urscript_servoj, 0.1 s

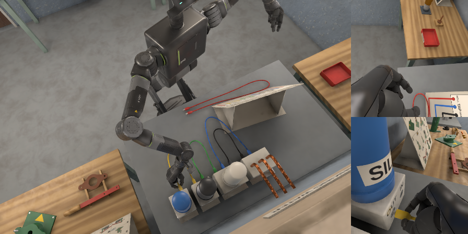R joints 89 56 -127 94 -136 77 -3, 482 -469 884, 49 -11 -86, -29 -96 -4, 2, tips 15 34 124, 16 59 125, 7 44 71, -10 40 63, -21 39 57. L joints 127 108 -86 134 -93 103 -56, 288 429 1204, 53 -46 -71, -13 -88 46, 16, tips 15 -25 124, 16 -69 126, 7 -43 74, -10 -40 66, -21 -39 59. Torso joints 369. Base. Camera 629 -528 2089, -34 24 -91, 67 74 -6
servoj([1.5568, 0.9705, -2.2118, 1.6485, -2.3696, 1.3412, -0.0546]) # right
rq_move(250) # right
set_thumb([0.015, 0.034, 0.124]) # right
set_index([0.016, 0.059, 0.125]) # right
set_middle([0.007, 0.044, 0.071]) # right
set_ring([-0.010, 0.040, 0.063]) # right
set_little([-0.021, 0.039, 0.057]) # right
servoj([2.2192, 1.8808, -1.4952, 2.3432, -1.6201, 1.7926, -0.9732]) # left
rq_move(212) # left
set_thumb([0.015, -0.025, 0.124]) # left
set_index([0.016, -0.069, 0.126]) # left
set_middle([0.007, -0.043, 0.074]) # left
set_ring([-0.010, -0.040, 0.066]) # left
set_little([-0.021, -0.039, 0.059]) # left
set_torso([0.369])
set_base([0.000, 0.000, 0.0000])

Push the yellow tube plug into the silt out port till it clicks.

servoj([1.5547, 0.9577, -2.2062, 1.6256, -2.3603, 1.3346, -0.0667]) # right
rq_move(255) # right
set_thumb([0.021, 0.075, 0.101]) # right
set_index([0.024, 0.021, 0.101]) # right
set_middle([0.007, 0.044, 0.069]) # right
set_ring([-0.010, 0.040, 0.061]) # right
set_little([-0.020, 0.039, 0.054]) # right
servoj([2.2187, 1.8796, -1.4958, 2.3428, -1.6206, 1.7922, -0.9725]) # left
set_index([0.016, -0.070, 0.126]) # left
set_base([0.000, 0.000, 0.0004])
